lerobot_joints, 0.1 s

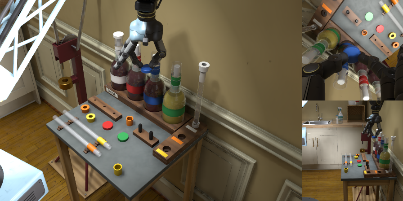R joints 29 37 33 97 -24 53 -102, 745 -64 310, 0 0 -100, -42 91 0, 20, tips 0 -22 175, 30 105 172, 0 22 178, -30 100 174. Torso joints 557. Camera -108 -548 935, 68 37 -63, 49 -87 1
{"j1.pos": 28.7, "j2.pos": 36.9, "j3.pos": 32.6, "j4.pos": 97.3, "j5.pos": -23.9, "j6.pos": 52.6, "j7.pos": -101.7, "grip.pos": 13, "thumb_x.pos": 0.0, "thumb_y.pos": -21.8, "thumb_z.pos": 175.5, "index_x.pos": 30.3, "index_y.pos": 105.4, "index_z.pos": 171.9, "middle_x.pos": 0.0, "middle_y.pos": 21.6, "middle_z.pos": 178.1, "ring_x.pos": -30.3, "ring_y.pos": 100.4, "ring_z.pos": 174.4, "t1.pos": 556.6}

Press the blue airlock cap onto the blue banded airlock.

{"j1.pos": 25.6, "j2.pos": 40.2, "j3.pos": 32.6, "j4.pos": 86.4, "j5.pos": -23.5, "j6.pos": 60.0, "j7.pos": -102.5, "grip.pos": 3, "thumb_x.pos": 0.0, "thumb_y.pos": -7.7, "thumb_z.pos": 169.5, "index_x.pos": 30.3, "index_y.pos": 109.3, "index_z.pos": 169.1, "middle_x.pos": 0.0, "middle_y.pos": -1.2, "middle_z.pos": 168.9, "ring_x.pos": -30.3, "ring_y.pos": 100.2, "ring_z.pos": 174.5, "t1.pos": 556.5}
